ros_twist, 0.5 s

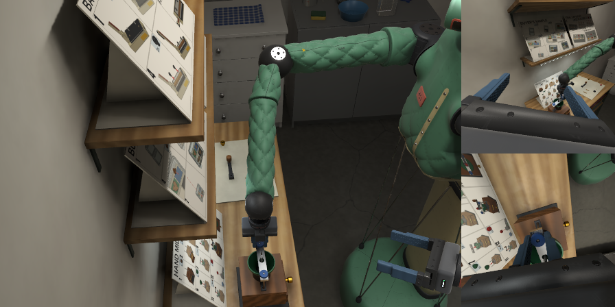R 745 250 203, 0 0 -100, -99 10 0, 26. L 528 610 683, 82 -55 -16, -57 -74 -35, 110. Base. Camera 862 1073 1495, -4 -70 -72, -99 10 -5

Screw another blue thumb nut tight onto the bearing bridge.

right_twist: {linear: {x: 0.000, y: 0.001, z: 0.000}, angular: {x: 0.00, y: 0.00, z: -2.08}}
right_gripper: {position: 0.000}
left_twist: {linear: {x: 0.000, y: 0.000, z: 0.000}, angular: {x: 0.00, y: 0.00, z: 0.00}}
left_gripper: {position: 0.110}
cmd_vel: {linear: {x: 0.000, y: 0.000}, angular: {z: 0.000}}
